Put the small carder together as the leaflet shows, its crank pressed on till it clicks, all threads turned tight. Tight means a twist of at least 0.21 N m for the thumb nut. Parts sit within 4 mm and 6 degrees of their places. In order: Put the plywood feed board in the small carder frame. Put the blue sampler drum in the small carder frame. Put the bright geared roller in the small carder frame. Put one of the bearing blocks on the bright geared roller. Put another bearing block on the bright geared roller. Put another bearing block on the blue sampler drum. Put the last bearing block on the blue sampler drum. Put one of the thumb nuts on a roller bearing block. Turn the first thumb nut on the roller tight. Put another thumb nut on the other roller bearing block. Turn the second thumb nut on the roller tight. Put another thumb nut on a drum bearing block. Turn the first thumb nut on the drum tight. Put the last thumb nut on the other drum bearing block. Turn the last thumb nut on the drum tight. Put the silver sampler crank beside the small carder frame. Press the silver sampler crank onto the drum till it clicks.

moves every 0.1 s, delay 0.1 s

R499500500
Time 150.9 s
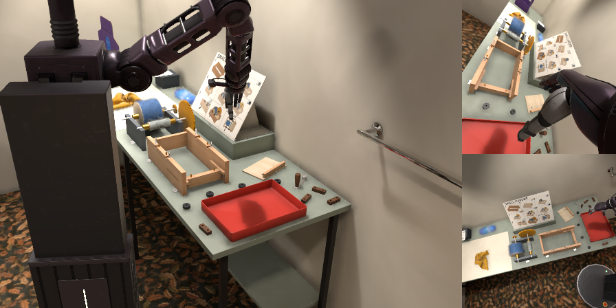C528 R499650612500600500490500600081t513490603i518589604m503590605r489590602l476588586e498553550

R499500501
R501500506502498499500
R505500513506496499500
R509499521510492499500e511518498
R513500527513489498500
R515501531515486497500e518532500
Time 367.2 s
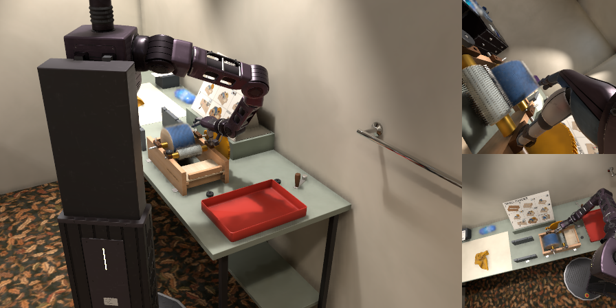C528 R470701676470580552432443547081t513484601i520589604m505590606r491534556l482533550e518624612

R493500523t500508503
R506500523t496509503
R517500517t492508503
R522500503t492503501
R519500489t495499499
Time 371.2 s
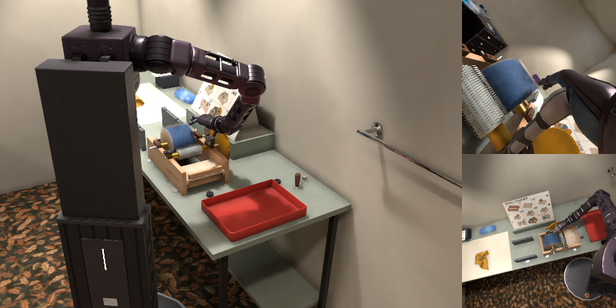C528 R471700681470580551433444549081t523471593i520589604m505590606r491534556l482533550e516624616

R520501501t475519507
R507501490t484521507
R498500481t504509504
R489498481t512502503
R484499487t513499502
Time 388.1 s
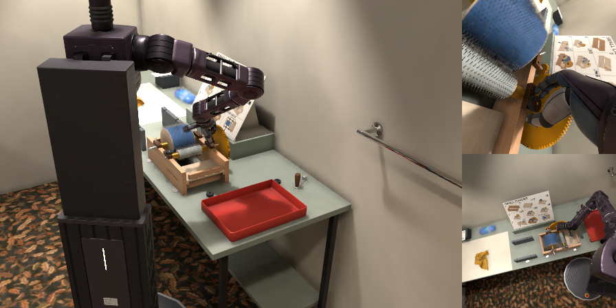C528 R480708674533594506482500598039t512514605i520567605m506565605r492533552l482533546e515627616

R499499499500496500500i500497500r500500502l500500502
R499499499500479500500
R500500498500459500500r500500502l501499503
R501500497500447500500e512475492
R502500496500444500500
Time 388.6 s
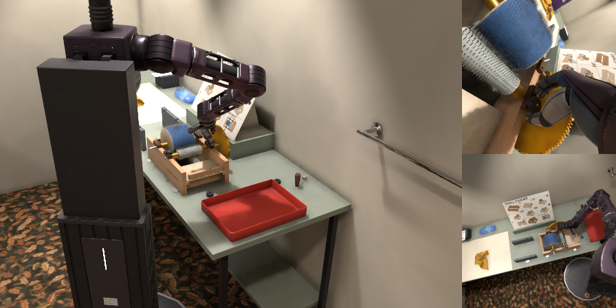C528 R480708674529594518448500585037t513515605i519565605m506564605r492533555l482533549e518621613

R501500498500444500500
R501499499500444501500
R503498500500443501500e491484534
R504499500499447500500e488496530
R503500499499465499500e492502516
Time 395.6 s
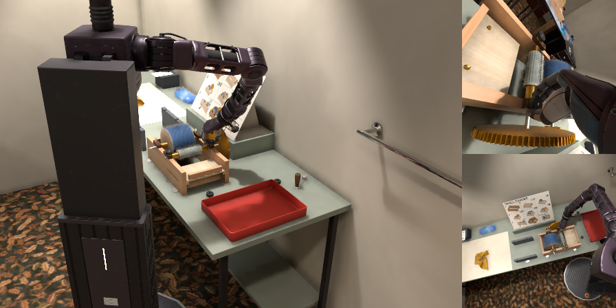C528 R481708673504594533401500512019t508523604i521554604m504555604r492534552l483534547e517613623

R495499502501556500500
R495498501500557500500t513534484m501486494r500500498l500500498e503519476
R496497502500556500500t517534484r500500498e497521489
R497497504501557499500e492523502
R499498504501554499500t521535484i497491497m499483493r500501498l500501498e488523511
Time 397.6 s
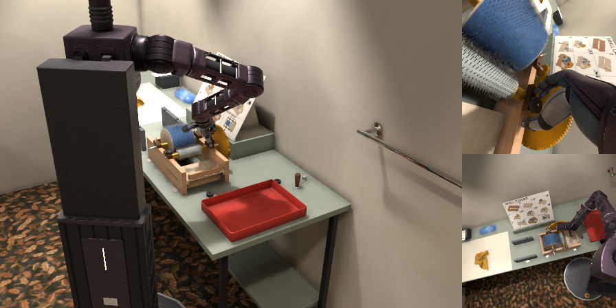C528 R480708674533594506482500598046t516506604i520565605m506564605r492534555l482533550e515626618

hold
Rt498505500
Rr500499501
hold
R499500500500489500500
R500500498500468500500
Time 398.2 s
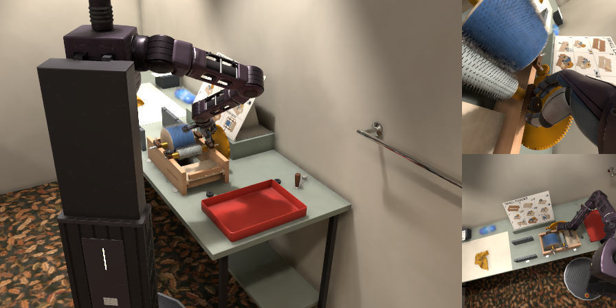C528 R480708674533594506481500598038t513514604i520565605m506564605r492534556l482533550e515626617

R501500497500451500500
R501500495500444500500i500499500
R501500495500444500500
R502499497500444501500
R503499500500444501500e494482529
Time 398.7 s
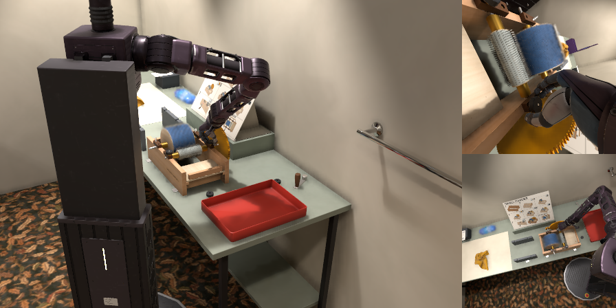C528 R480708673518594530414500552037t513514604i520564605m506564605r492533556l482533550e519615617

R504499501499444500500
R503500499498455499500
R502500499499475500500e494503512
R500500499499492500500
R499500498
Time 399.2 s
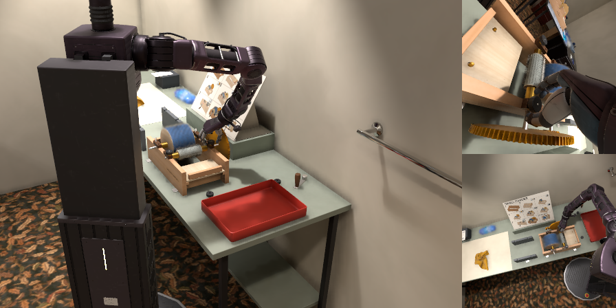C528 R481708673494594534401500485037t513514604i520564605m506564605r492533556l482533550e516614626

hold
Rt500505500i500495500m500496500
hold
Ri500495500m500496500
Rt500504500i500495500m500496500
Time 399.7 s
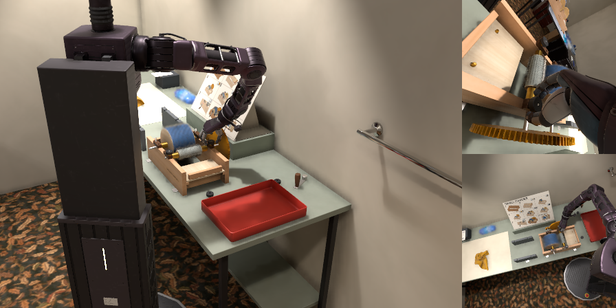C528 R481708673495594533401500485030t513518604i520560605m506561605r492533556l482533550e515613626

Rt500504500i500495500m500496500
Ri500495500m500496500
Rt500499500m500496500
Rt500507498i500496499m499498499r500500499
Rt502521494i499491497m499492497r500500498l500500498
Rt503533486i498485494m499487494r500500497
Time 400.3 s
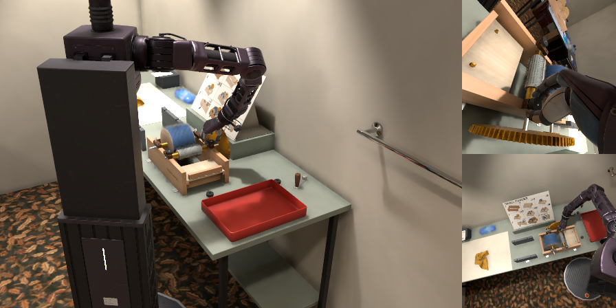C528 R481708673495594533401500485022t513521604i520555605m505557605r492533555l482533550e515613626

R499499500500503500500t504534485i497484493m499485493l501500498
R496499500501521500500t504533485i497482493m500484493r500500497l501501498
R494499500501541499500m500484493
R494498501501554499500t506533485i497483494r500500498l500500498
R494498503500557500500t507534484i497486495r500500498l500500498
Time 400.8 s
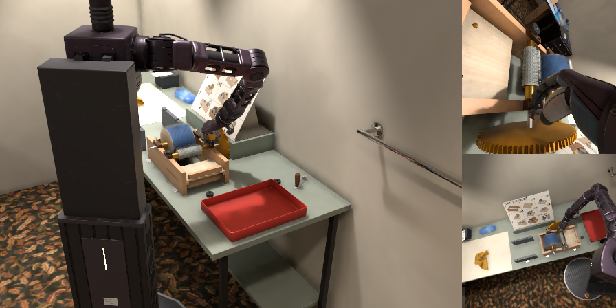C528 R480708672510594532404500529018t509522604i520550604m506556604r492533552l483533547e518614619

R495498505500557500500
R497498507501557500500t514534484i498491496r500500498l500500498
R499498509501557499500t510533484i499495498m498483493r500501498e491523504
R502498511501554499500t503526488i499493498m497479491l500501498
R506500507501536498500t499516492i498488496m498484494
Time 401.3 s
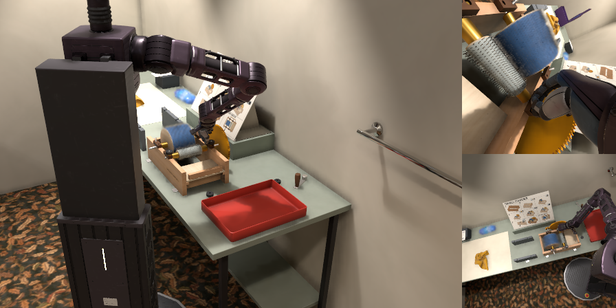C528 R477708674532594511467500594000t518544597i519549604m505551603r492534549l482533544e516624617

R506501500500517499500i498484494r500501499
Rt499509495i498485494m502491497l500501499
Rt499504499i499488496m500494499r500501499l500501500
Rt498499501i497492497m499496500r500501500l500500501
R503502493t498498501i498493497m499496499r500500501
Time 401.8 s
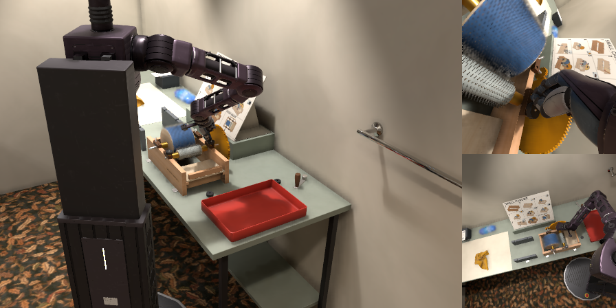C528 R478707676533594507481499598000t517545598i521548605m505548603r492535548l482535543e515626618

R503499493t497492504i498497499m500499501
R504496494t496485506i499502500m500503502r500500504l501499504
R503493495t496482506i500504500m500503501r500499504l500499503
R502493496t496480506i500503500m500502500
Rt498487503r500498503l500500501
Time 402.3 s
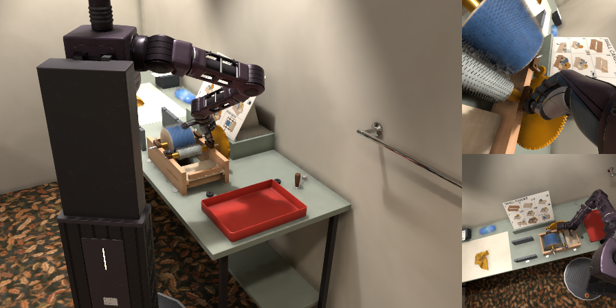C528 R480704674533594506482500598011t513529604i520552605m505552605r492534552l482533547e516624617

Rt500496501r500499503l500500501
Rt500501500l501499503
hold
Rt500496500i500506500m500506500
Rt500489500i500512500m500511500
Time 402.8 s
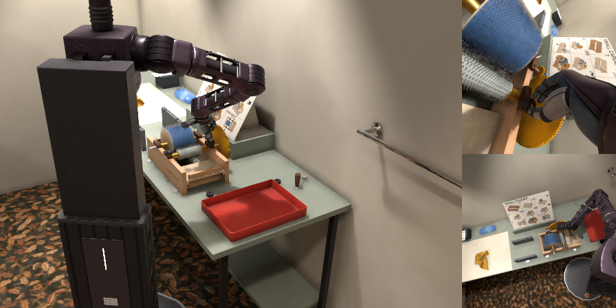C528 R479704674533594506482500598016t512525605i520553605m505554605r492533555l482532550e516624617

hold
hold
Ri500502500
Rm500501500
R499499500500496500500
R500500499500479500500
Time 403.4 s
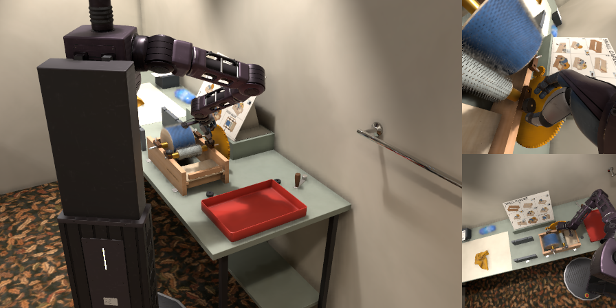C528 R479704674533594506481500598037t512515605i520564605m505564605r492533555l482532550e516624617

R502500498500459500500
R503500497500447500500
R503499496500444500500
R501499498501443501500
R501498500501444501500e495469534
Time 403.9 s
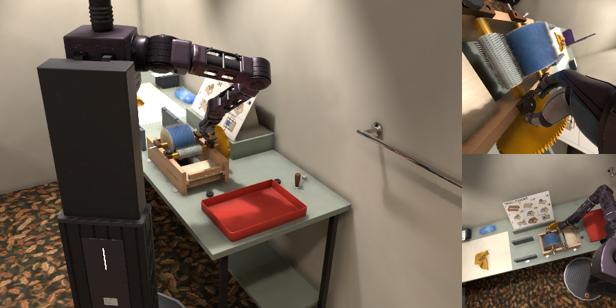C528 R480704673521594527420501560037t512514605i520564605m505564605r492533555l482532550e520613615

R503498502501444501500e490479537
R505499499499447499500e489494529
R504500498498464499500e492502517
R502501498
R499504499499497500500
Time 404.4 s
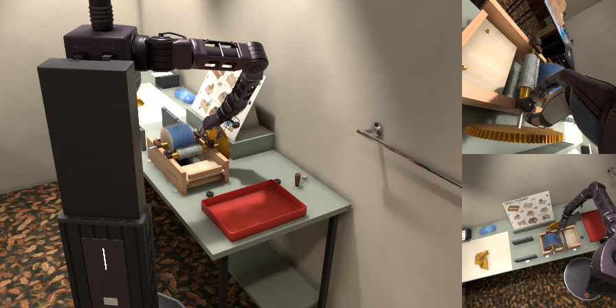C528 R481704674495594534401500486037t512514605i520564605m505564605r492533555l482532550e516609627

R498508499
R498509500
R499509500e499510497
hold
hold
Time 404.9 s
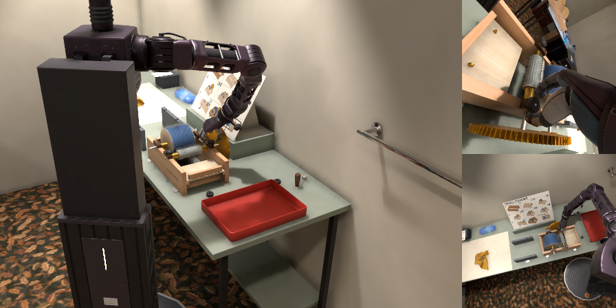C528 R481708673495594534401500485037t512514605i520564605m505564605r492533555l482532550e515613627

hold
hold
Rt500506500i500495500m500495500
hold
Rt500506500i500495500m500495500
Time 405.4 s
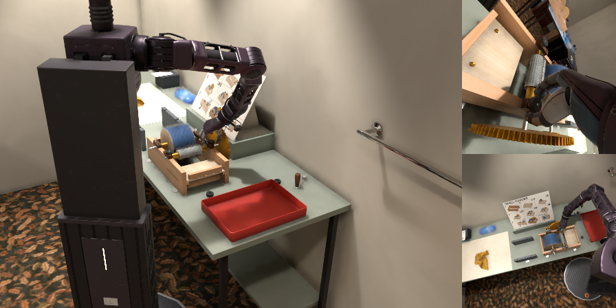C528 R481708673495594534401500485030t512518605i520561605m505561605r492533555l482532550e515613627

Rt500505500i500495500m500495500
Rt500505500i500495500m500495500
Rt500500499i500495500m500495500
Ri500497500m500500499
Rt501515496i499495498m500494497l500501499
R499500500t503528490i498489496m499488495r500500498l500500498
Rt504532487i498487495m499486494
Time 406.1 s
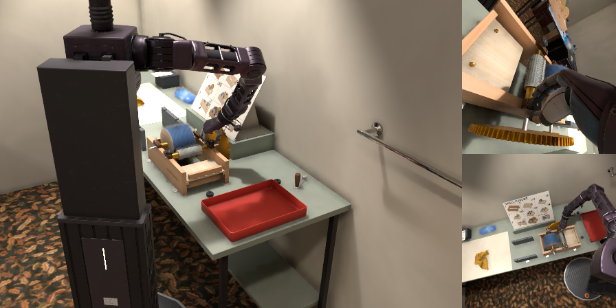C528 R481708673495594534401500485022t512521604i520555605m505556605r492533555l482533549e515613627

R497499500500511500500t504530488r500500497l500500498
R495499500500532500500l501500498
R494499500501548500500t505532486i498485495m500485494r500500498
R494499502501555500500t508534484m500484493r500500498l501501498
R495499503500557499500t511535484r500500498l500500498
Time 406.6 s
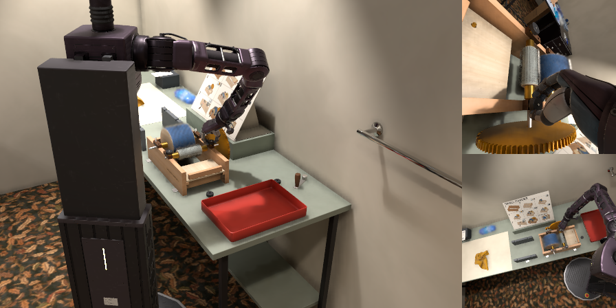C528 R480708673510594533404500529019t507522604i521552604m505556604r492533552l483533546e519615618

R496499505500557499500t512536483i497490496r500500498
R497498505500557500500t515535484i497492497r500500498l500500498e494523496
R498498505501558500500t519535484e489523509
R500497506501547499500t520536483i498495498m498483492r499501499l500501499
R503498506501526498500t513533484m498480491r499501499
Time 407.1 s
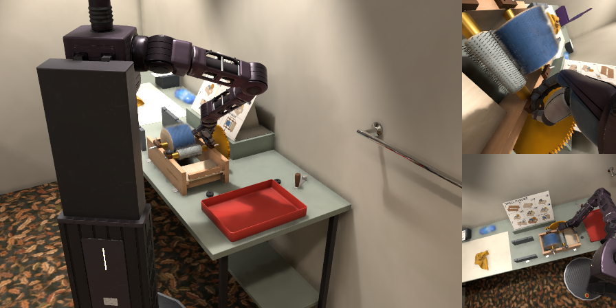C528 R478708673531594510468501595011t513529603i519546603m507557605r492533549l483533544e515626617

Rt499521489i499491497m498480493
Rt497511495m499485494r500501499l500501499
Ri498485495r500501499
Rt498511494i497485494m498486494
R504497495t496504498i498489496m498490496r500500501l500500501
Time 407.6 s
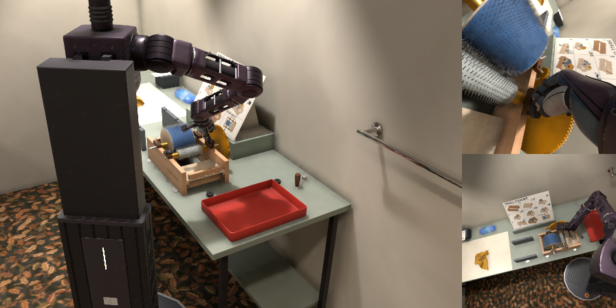C528 R478708675533594507481500598000t519546597i520551605m507550604r492535548l482535543e515627618

R504494495t495490504i500497499m498497499r500499505l501499505
R505490495t494480507i501502501m500503501l500499504
R504489496t494479507i500503501m499503500l500499506
Rt495481506m499503500r500500502
R499497500m499501500r500500502l500499502
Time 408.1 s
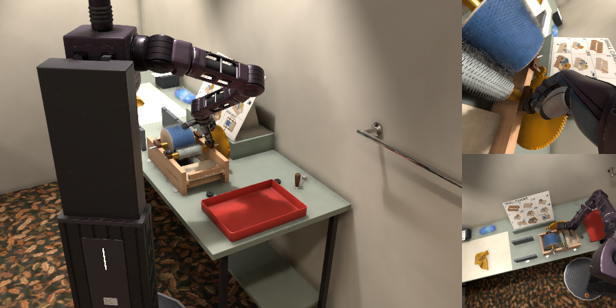C528 R480704674534594506481500598011t513529604i520553605m506553605r492534552l482533548e516625617

Rt500498500l500500501
Rr500500502
hold
Rt500490500i500511500m500510500
hold
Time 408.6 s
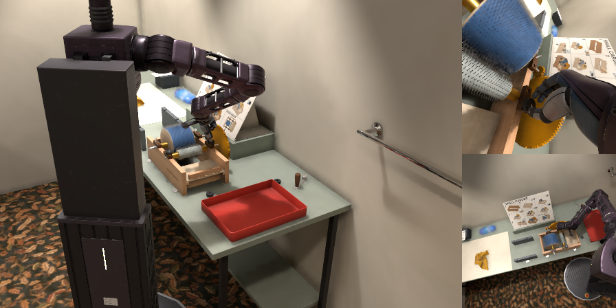C528 R480704674534594506481500598016t513525604i520554606m505554605r492534555l482533550e516625617

Rt500491500
hold
hold
hold
R500499499500489500500
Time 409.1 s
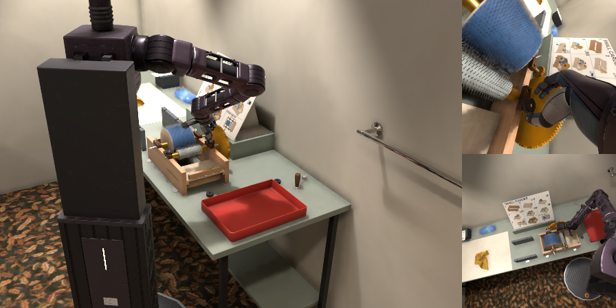C528 R480704674534594506481500598037t513515604i520564606m505564605r492534555l482533550e516625617

R502499499500468500500
R503500498500452500500
R503500497500445500500
R500500497500444501500
R500499499500445501500
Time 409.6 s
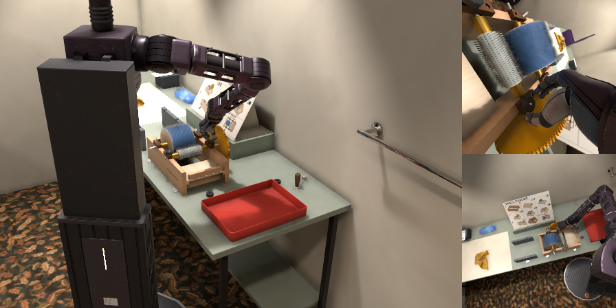C528 R480704674521594527420501560037t513515604i520564606m505564605r492534555l482533550e520615614

R501498501500446501500e491471541
R504498502500445500500e488485536
R504501498498454499500e489499525
R503501497498473499500e493503514
R500502498
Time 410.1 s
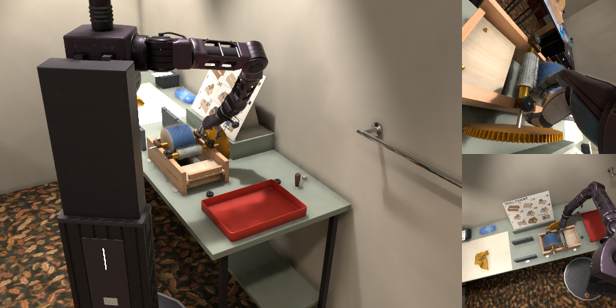C528 R481704674495594534401500486037t513515604i520564606m505564605r492534555l482533550e516609627

R499505499
R498509500
R498510500e499512497
R499507500
R500503499
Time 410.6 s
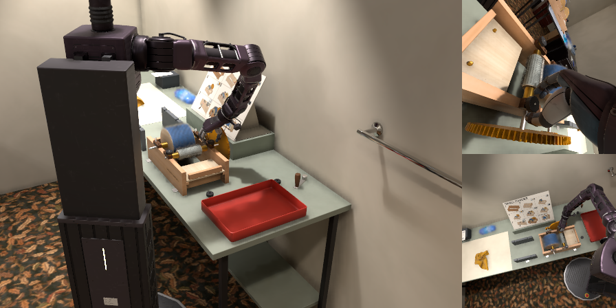C528 R480708674495594533401500485037t513515604i520564606m505564605r492534555l482533550e515612628

hold
hold
Rt500505500i500495500m500495500
hold
Rt500505500i500494500m500495500
Rt500504500i500494500m500495500
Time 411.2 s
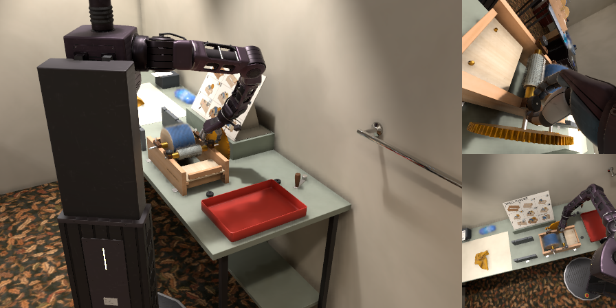C528 R481708674495594533401500485029t513519604i520560606m505560605r492534555l482533550e515613628

Rt500504500i500494500m500495500
Rt500499500i500494500m500495500
Ri500499500m500495500
Rt500507499i500495499m500497499
Rt502522493i499489496m500492496r500500498l501500498
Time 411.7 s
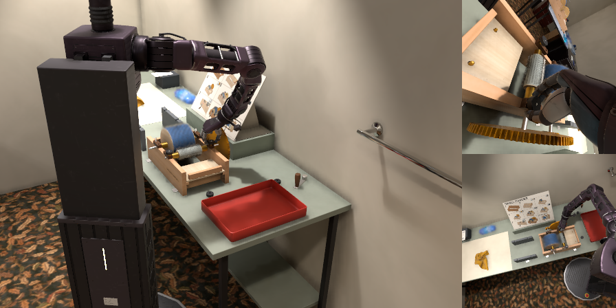C528 R480708674495594534401500485024t513519605i520556606m505554606r492534555l482533550e515613628

Rt503533487i498483494m499487493
R500500500500501500500m499486493r500500497
R502500499500507500500t504531487i497482493m499485493l500500498
R505500499501516500500t504531487r500500498e507502484
R505500498501530500500t505533485i496480492m500483492r500500498l500500498e510503476
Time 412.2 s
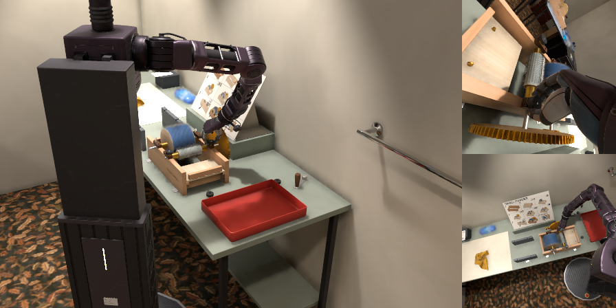C528 R481708674498594534400500494019t511523604i521555606m504555605r492534552l482533547e516613625

R505500498501542499500t507533484i496479492m500482491r500500498l501500498e512501469
R503500497500550499500t509532485m499480490r500500498
R502499496500554499500m498478490r500500498l500501498
R500499496500552499500t514531486r500501498l500500498
R499498498500547499500t516530486i493478491m505481491l500500498
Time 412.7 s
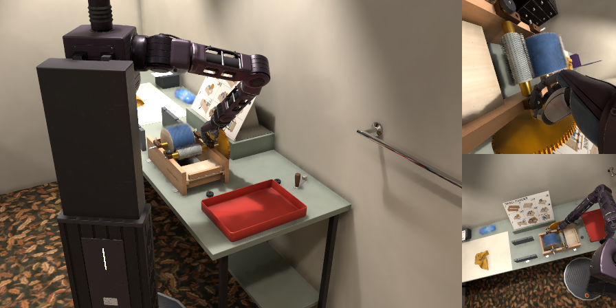C528 R481708673522594525425500566015t505528603i524555605m498555606r492534549l482534544e519618612

R497499502500535499500t516528486i493478491m506479489l500501499
R497499506501522499500
R500500506501510498500t513530485i495482492m500474486r500501499l500501499
hold
R500500503500502499500t513532484i492484493m499476488
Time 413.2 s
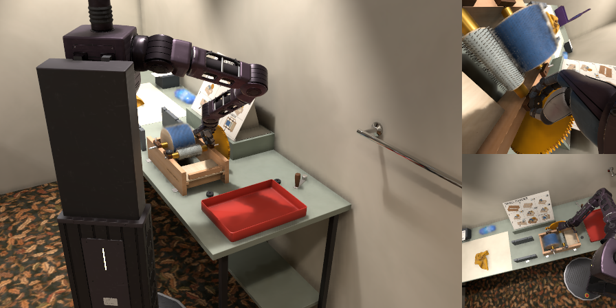C528 R480708673529594516451500587016t508525604i523550604m504558606r492535548l482535543e518623613

hold
Rt515533483i494485493m501476487r499501499
Rt505519493i497492497m502485494r500501500
R504498504t493495501i501502500m501500500r500500501
R505495501t489480506i502505501m500506501r500499500
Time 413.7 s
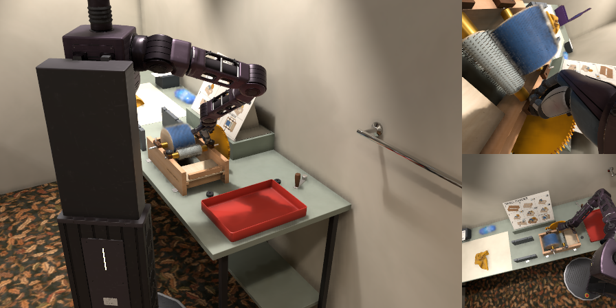C528 R479708674530594516452500587000t525541598i521547603m503553605r492536547l482535543e517623613

R505491499t488479506i503506501m499509501
R507483499500502499500t487474505i502511501m500512500r500499501l500500501
R509469500500505500500t484466503i500518501m501514500r500498503l501498502
R510461498500510501500t489476500i500516501m502509500r500499505l500498504
R518459493500517501500t498491500i498511501l500499503
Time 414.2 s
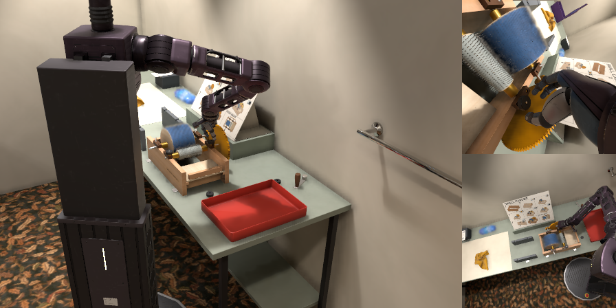C528 R483697673530594514458500591049t510506604i523566605m504570606r492533550l482533545e521617610

R528469488499523502500t502502500i498504500r500500503l500500502
R538486484499527503500t504505501l500501503
R544502483499528503500i498501500m501500500r500500502
R546513483500527503500
R545518483500527503500r500500502l500500501
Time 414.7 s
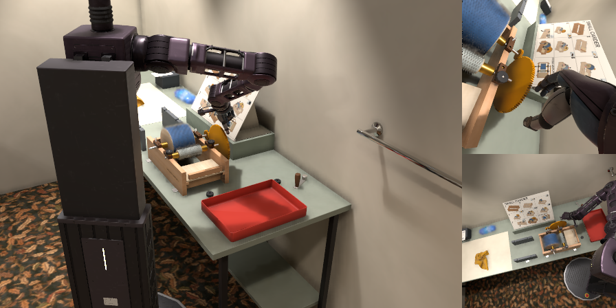C528 R501692666529596500501500600050t513508605i520570606m505570606r492533554l482534549e524610600

R543522483500526502500l501499501
R543525483500526502500
R542527483501526502500
R541529483501526502500e498508506
R540530483501526502500
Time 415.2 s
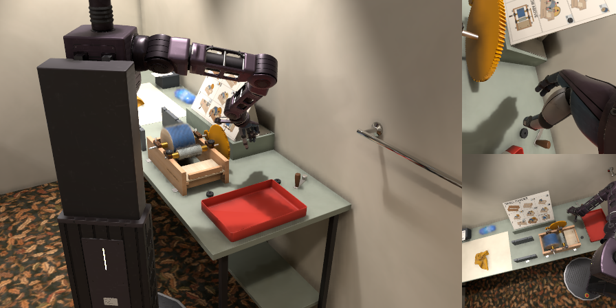C528 R523705657521597489544500590050t513508605i520571606m505570606r492533555l482533550e523612600

R539530485502525502500
R538531484502526502500
R537532485502526501500
R533531486502526501500
R525528489502522501500
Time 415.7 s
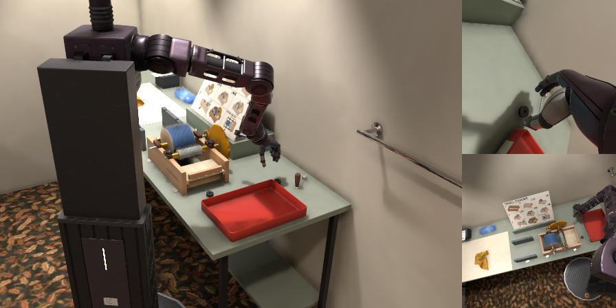C528 R542721649511598485579500562050t513508605i520571606m505570606r492533555l483533550e520621604

R516522493501516501500
R507515496500510500500
hold
R499501500
hold
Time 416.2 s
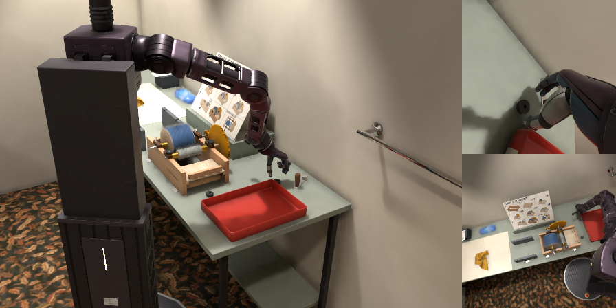C528 R546727647508598484588501548050t513508605i520571606m505570606r492533555l483533550e518626607

hold
R500504500t500504500i500497500m500495500
R500510499i500496500m500494500
R500514499t500504500i500496500
R499515499t500504500i500495500m500494500
R499514499501500500500t500504500i500495500m500494500
